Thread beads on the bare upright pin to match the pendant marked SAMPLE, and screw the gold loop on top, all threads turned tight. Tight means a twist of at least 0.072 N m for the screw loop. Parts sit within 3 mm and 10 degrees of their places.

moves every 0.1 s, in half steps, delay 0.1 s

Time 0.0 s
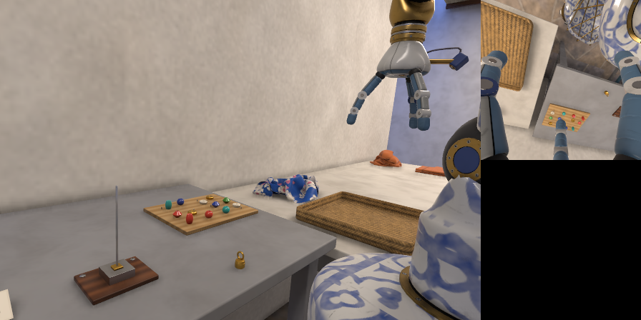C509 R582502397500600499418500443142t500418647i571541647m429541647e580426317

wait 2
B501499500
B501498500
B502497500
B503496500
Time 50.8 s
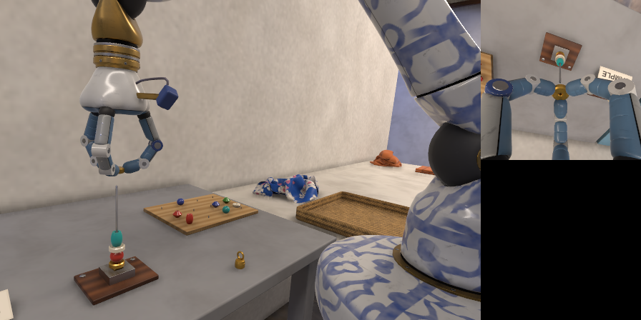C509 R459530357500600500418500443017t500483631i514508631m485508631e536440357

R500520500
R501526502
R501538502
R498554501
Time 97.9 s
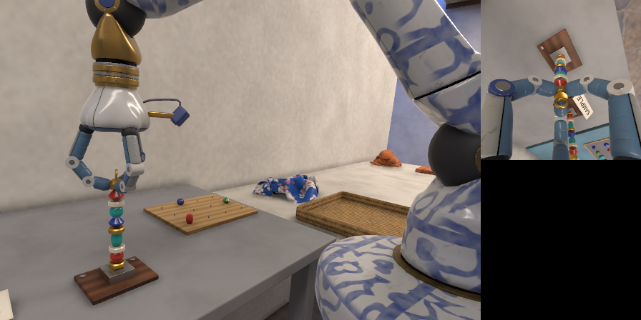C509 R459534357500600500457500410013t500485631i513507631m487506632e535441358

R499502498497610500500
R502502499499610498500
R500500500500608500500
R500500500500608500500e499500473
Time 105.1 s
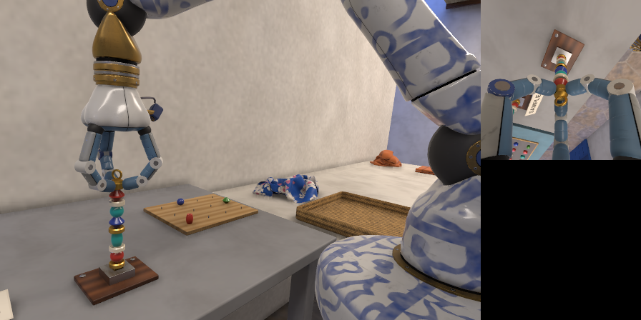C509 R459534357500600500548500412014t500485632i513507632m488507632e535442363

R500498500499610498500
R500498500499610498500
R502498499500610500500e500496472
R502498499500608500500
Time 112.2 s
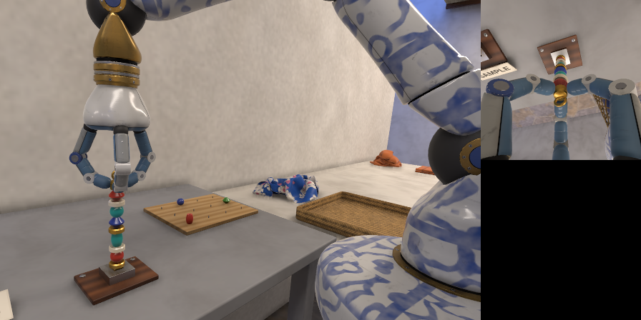C509 R459534357500600500599500485016t500484633i514508633m487508633e535444370

R502498499500606500500t500500499i499500500m501499499e502488468
R502500499499610498500t500501498i496499497m504497497
R499500498500610500500t500504497i493497495m506495495
R498500501500610500500t500505497i492497495m507495495
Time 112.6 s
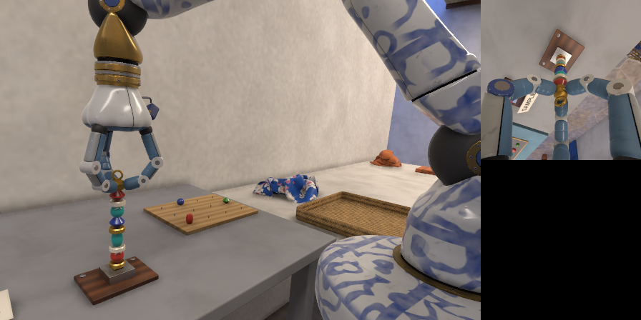C509 R459534357500600500556500417014t500484632i513507632m488508633e536442363

R500498500499610498500i493497496
R502498499499608498500
R500498500500608500500
R500498500500610500500
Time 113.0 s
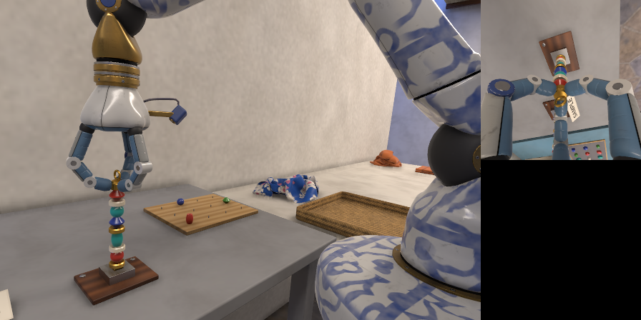C509 R459534357500600500477500403013t500485632i513507632m488507633e535441359

R500498500497610500500
R500498500497608500500
R502500499500608500500
R500500500500610500500
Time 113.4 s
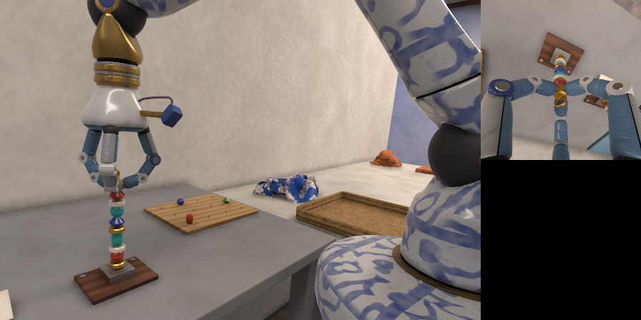C509 R459534357500600500408500461013t500485632i513507632m488507633e535441355

R500498500499610498500
R500498500499608498500e497500474
R500500500500608500500
R502498499500610500500
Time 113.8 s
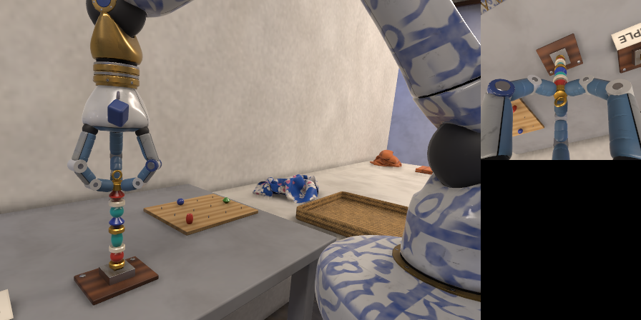C509 R459534357500600500409500542013t500485632i513507632m488507633e535441349

R501498502497610500500
R500500500497608500500
R502500499500608500500
R502500499500610500500
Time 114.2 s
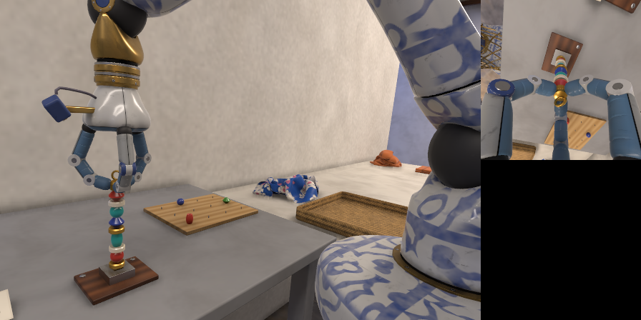C509 R459534357500600500460500592013t500485632i513507632m488507632e535441345

R500500500499610498500
R500500500499608498500
R500500500500608500500
R502500499500610500500e498506471
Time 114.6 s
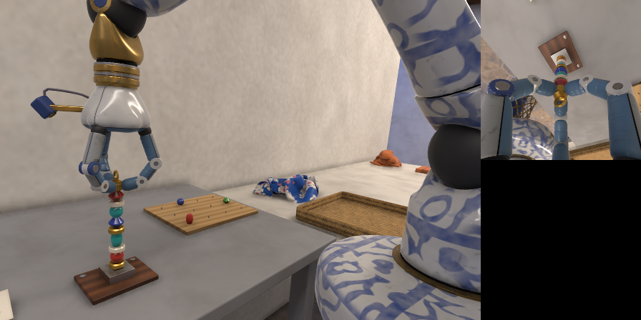C509 R459534357500600500541500591013t500485632i513507632m488507632e534441341

R500500500499610498500
R500500500499608498500
R500500500500608500500
R500500500500602500500
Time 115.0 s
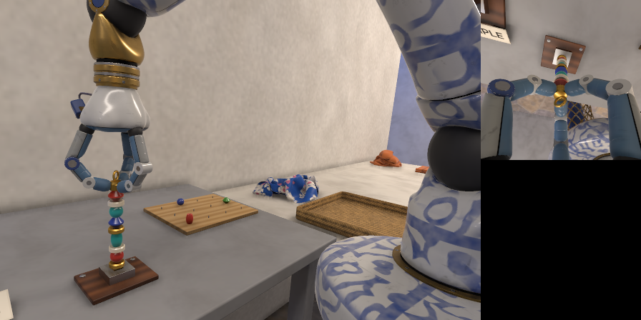C509 R459534357500600500595500531013t500485632i513507632m488507632e533443335

R500500500499564498500
hold
R500500500500502500500
hold
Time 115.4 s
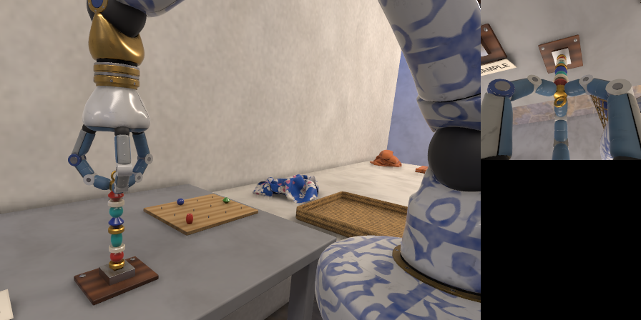C509 R459534357500600500600500503013t500485632i513507632m488507632e533443334

Rt500503498i495498497m505497496
Rt500501499i498499499m502499499
Rt500499500i501500500m499500500
Rt500499500i501501500m499501500
Rt500498500i502501500m498501500
Rt500497500i502501500m498501500
R501500502500492500500i502501500
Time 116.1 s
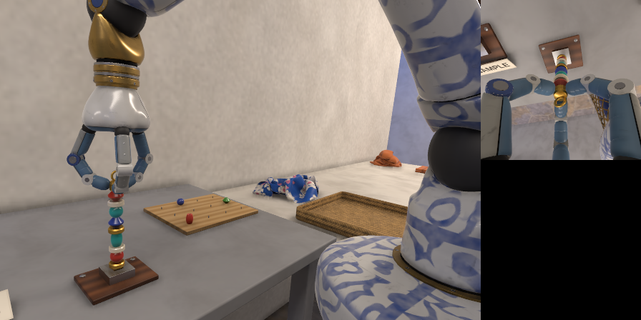C509 R459534357500600500600500504019t500481632i515508632m485509633e533443334

R501500502501454502500t500499500i501501500
R500500500501414502500i501501500m498501500
R500498500501396502500
R500498500501390502500
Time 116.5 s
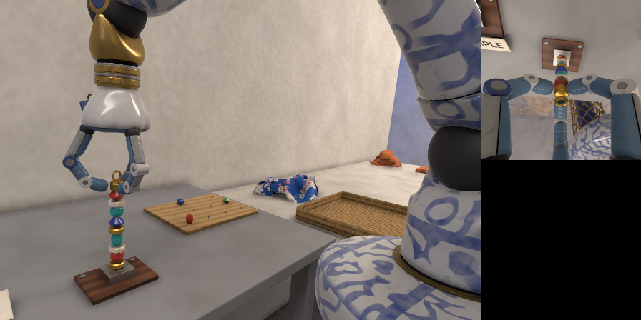C509 R459534357500600500584500555022t500481632i516509632m484509633e534442337

R500498500500390500500
R500498500500390500500
R501500502501392502500
R501500502501392502500
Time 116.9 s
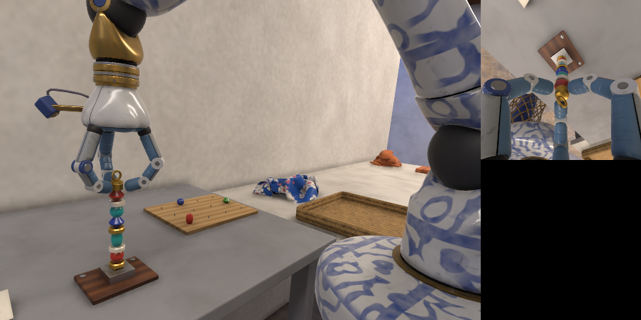C509 R459534357500600500516500599022t500481632i516509632m483510633e534441343

R500498500501390502500
R500498500500390500500
R500500500500392500500e501498514
R500500500501392502500
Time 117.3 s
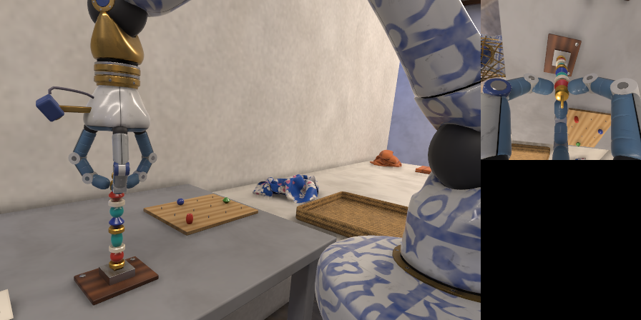C509 R459534357500600500437500578022t500481632i516509632m483510633e535441347

R500500500501390502500
R501498502500392500500
R501498502502392499500
R500500500503390500500
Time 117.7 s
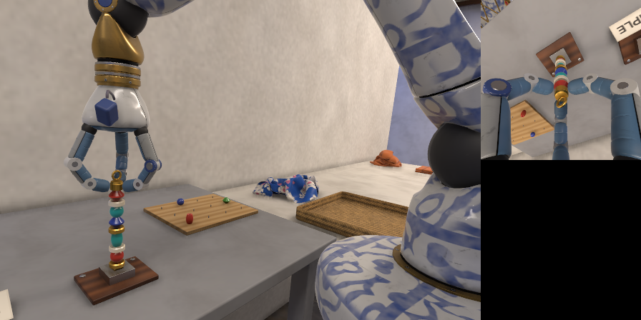C509 R459534357500600500400500506022t500481632i516509632m483510633e535440351

R500500500501390502500
R500500500500392500500
R500500500500392500500
R500500500500392500500
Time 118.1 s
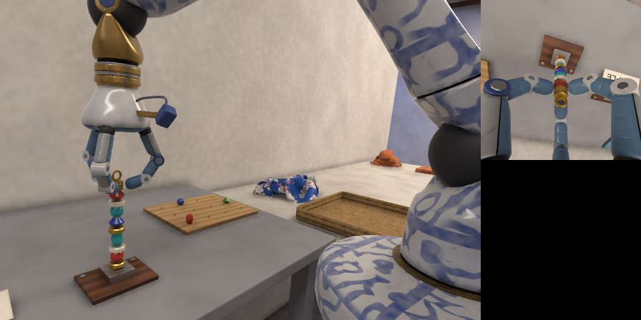C509 R459534357500600500436500423022t500481632i516509632m483510633e535441356

R501498502501390502500
R501498502501390502500
R500500500503390500500
R500500500502392499500
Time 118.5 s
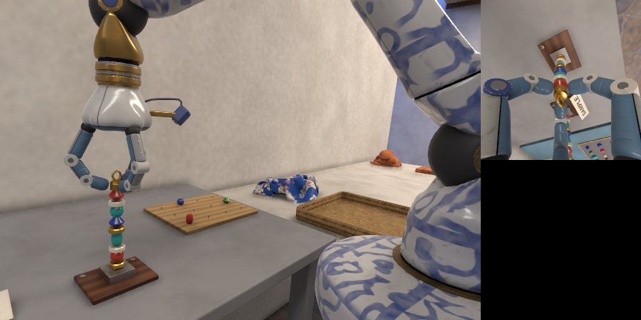C509 R459534357500600500504500400022t500481632i516509632m483510633e536441361

R500500500500392500500
R500500500501390502500e502504516
R500500500501392502500
R502498499500392500500
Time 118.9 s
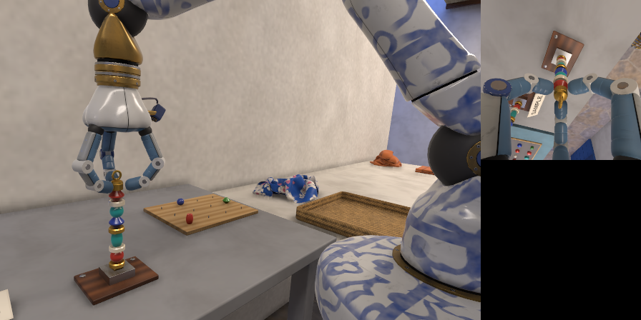C509 R459534357500600500576500435022t500481632i516509632m483510633e536443365

R501500502502390499500
R501500502501398502500
R500500500501438502500
R501500502500478500500
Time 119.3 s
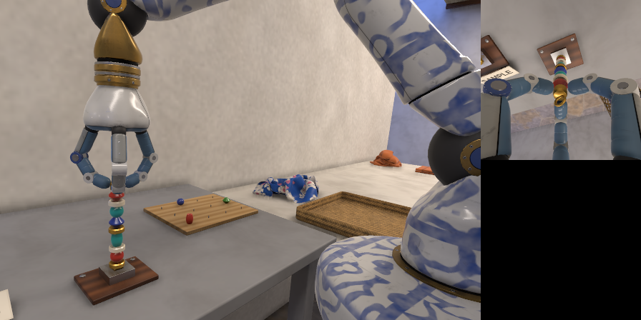C509 R459534357500600500600500498022t500481632i516509632m483510633e536444370

hold
R500498500
Rt500503501i498499501m503499500
Rt500505501i496498501m505497500
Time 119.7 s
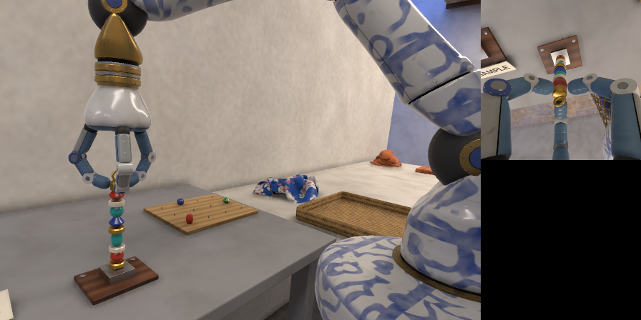C509 R459534357500600500600500500021t500482632i516509632m483510633e536444370

R500500500500508500500t500505500i496498500
R500500500500546500500t500505500i495497500m505497500
R500500500500588500500t500500499i498499499m501499499
R500500500500606500500t500502498i495498497m504497497
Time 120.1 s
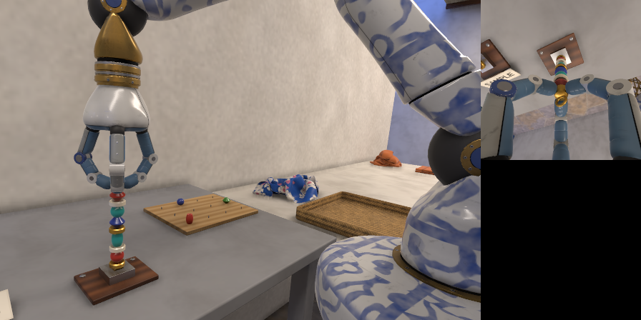C509 R459534357500600500590500456015t500485633i514507634m487508634e536443368

R500500500499608498500t500504496i493497494m507496494
R500500500497610500500t500506496i492496494m508495494
R500500500498610501500t500505497m507496495
R502498499500610500500i493497496
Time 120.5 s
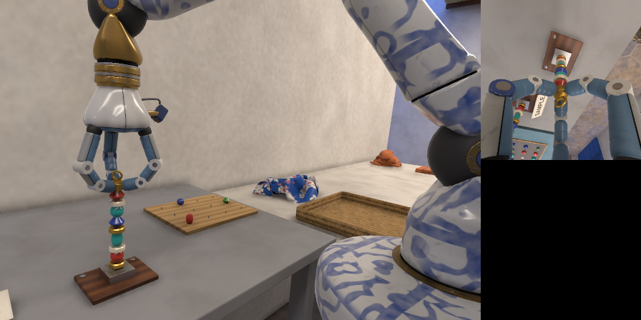C509 R459534357500600500538500408013t500486632i513507632m487507632e536442363

R502498499499610498500
R500498500499608498500
R500498500499608498500
R500498500500608500500e499496473
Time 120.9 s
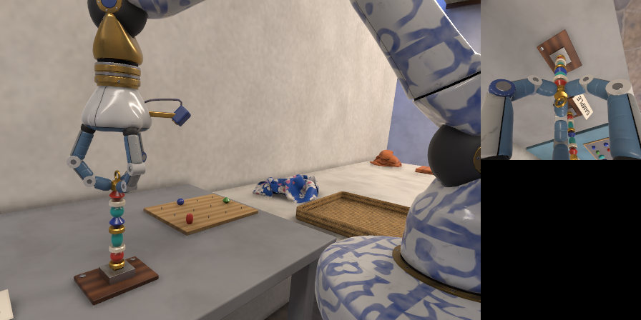C509 R459534357500600500457500410013t500486632i513507632m487507632e535441358

R500498500500610500500
R500498500499610498500
R500500500497608500500
R500500500500608500500
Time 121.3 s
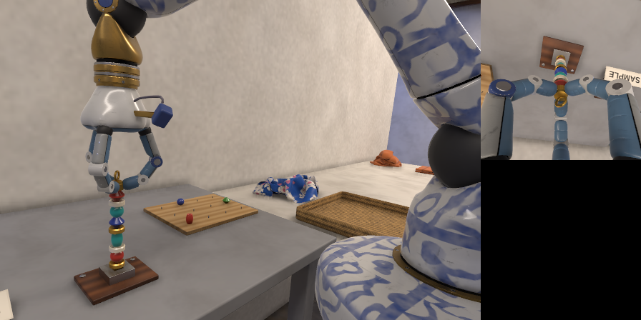C509 R459534357500600500404500471013t500486632i513507632m487507632e535441353

R502498499500610500500
R500500500500610500500
R501500502499608498500
R500498500497608500500
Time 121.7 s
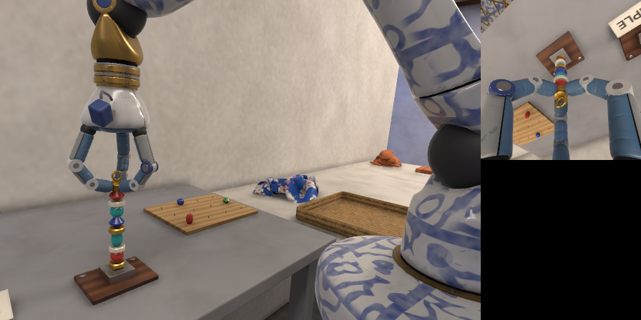C509 R459534357500600500420501560013t500486632i513507632m487507632e535441349

R500500500498610501500
R500500500500610500500e498500471
R500498500499610498500
R500500500499610498500
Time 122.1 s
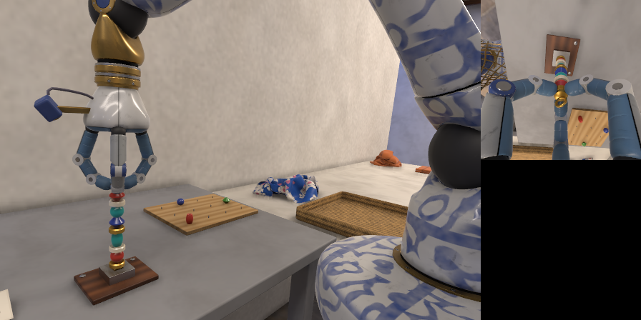C509 R459534357500600500491500600013t500486632i513507632m487507632e534441344

R502500499499608498500
R502500499500608500500
R500500500500608500500
R500500500499610498500
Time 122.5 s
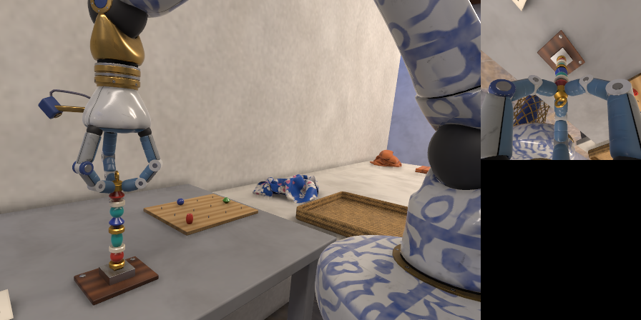C509 R459534357500600500559500581013t500486632i513507632m487507632e534442339

R500500500499610498500
R502500499499608498500
R502500499499600498500
R500500500500564500500
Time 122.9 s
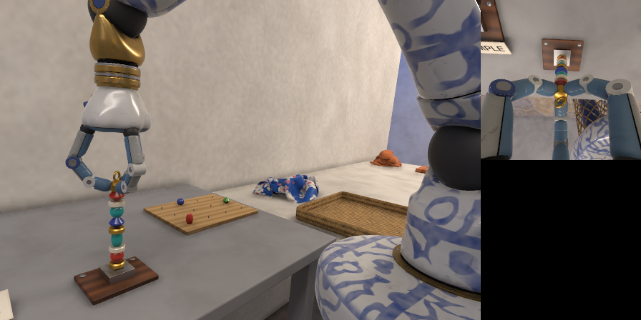C509 R459534357500600500599500513013t500486632i513507632m487508632e533443335

hold
Rt500503498i494497497m505496496
Ri495498498m504496497
Rt500502499i497498498m503497498
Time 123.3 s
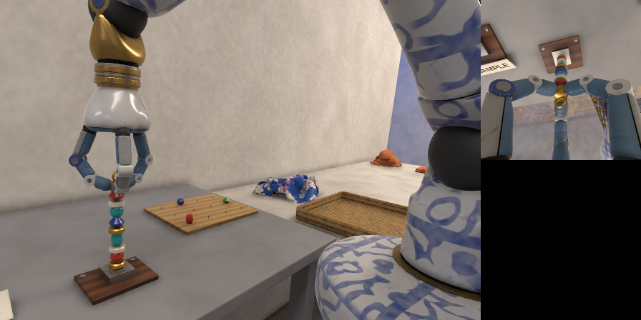C509 R459534357499600500600501503013t500485632i513507632m487507632e533443334

Rt500501499i499499499m501499499
Rt500499500i500501500m500501500
Ri501501500m499501500
Rt500498500i501501500m499501500
Rt500498500i502501500m498501500
R501500502500494500500t500497500i502501500m498501500
R501500502500456500500t500499500
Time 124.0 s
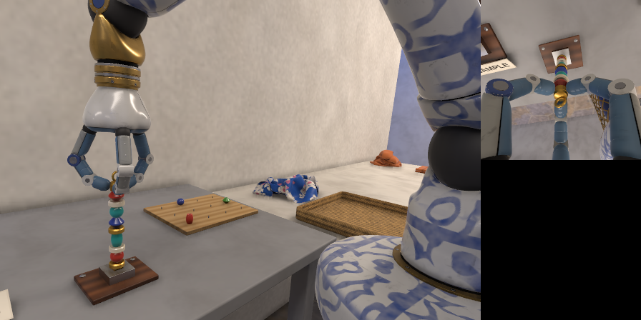C509 R459534357500600500600500505019t500482632i515508633m485509633e533443334

R500500500500414500500t500499500i501501500e502498512
R500498500501396502500
R500498500501392502500
R501498502501392502500
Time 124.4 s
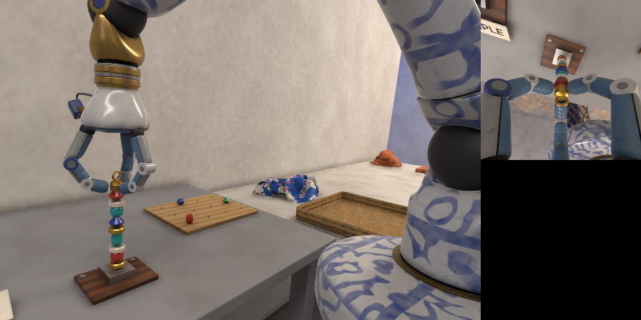C509 R459534357500600500563500577021t500481632i516509633m484509633e534442338

R500498500501394502500
R500498500501394502500
R500500500500392500500
R500500500500392500500
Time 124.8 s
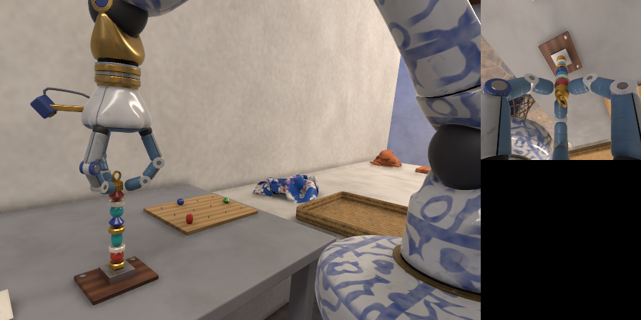C509 R459534357500600500497500600021t500481632i516509633m484509633e534441343

R498498501501392502500
R501498502501392502500
R501500502501394502500
R500500500500394500500
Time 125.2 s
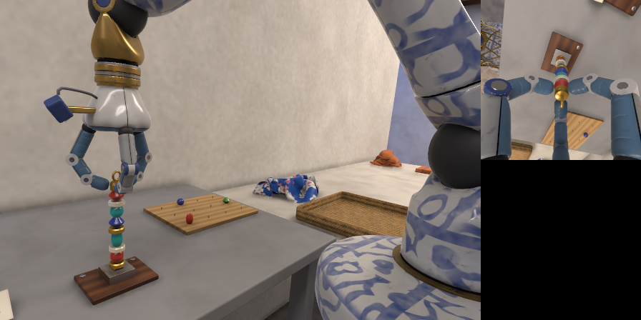C509 R459534357500600500419500558021t500481632i516509633m484509633e535440348

R500498500502392499500
R500498500503392500500
R500500500501392502500
R500500500500394500500
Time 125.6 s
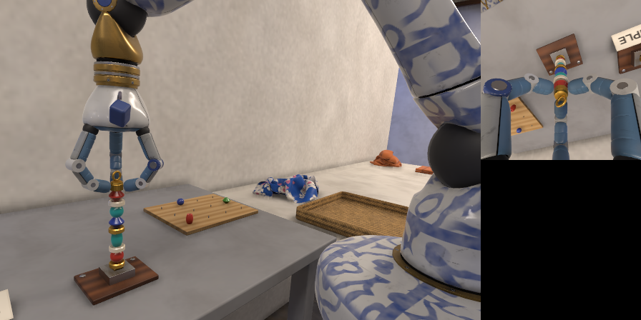C509 R459534357500600500402500480021t500481632i516509633m484509633e535440352

R500500500500394500500
R500498500500392500500
R501498502501392502500
R500500500501392502500
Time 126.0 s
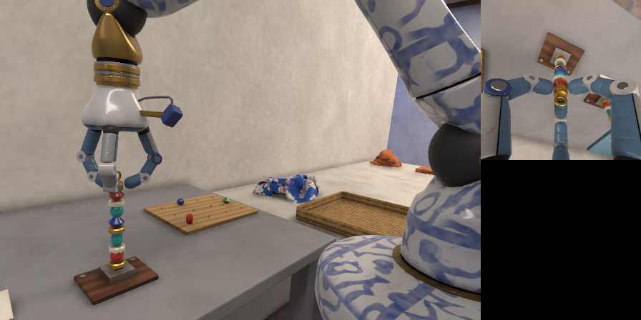C509 R459534357500600500448500414021t500481632i516509633m484509633e536441357

R500500500503392500500e500502513
R500500500502394499500
R502498499500400500500
R501498502500438500500
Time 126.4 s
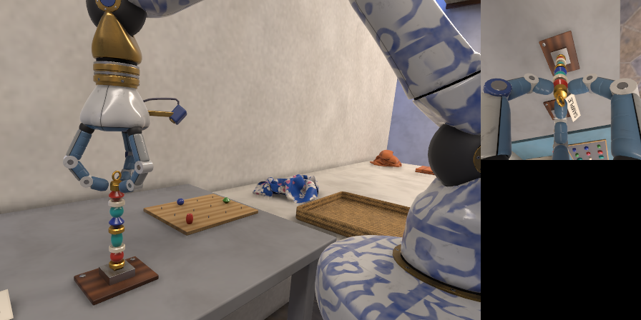C509 R459534357500600500515500401021t500481632i516509633m484509633e536442361

R500500500
R499500498500498500500
hold
Rt500503500i497499500m503499500
Rt500505500i496498500m504498500
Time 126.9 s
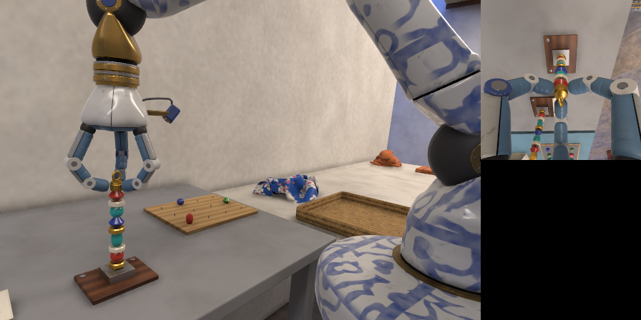C509 R459534357500600500524500403021t500481632i516509633m484509633e535442362

Ri496498500m504497500
Rt500504500i496497500m504497500
Rt500502498i496498497m504498497
Rt500506495i490494492m510494492
Rt500511491i484491486m516491486
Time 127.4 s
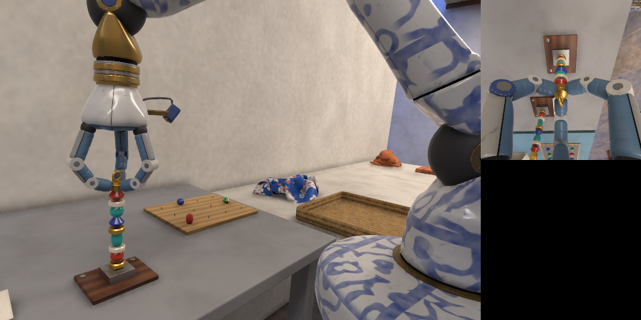C509 R459534357500600500524500403013t500485632i513507632m487507633e535442361

Rt500512491i484491486m516491486
R502498499500506500500t500511492i484491487m516491487
R502498499500544500500
R500498500500584500500
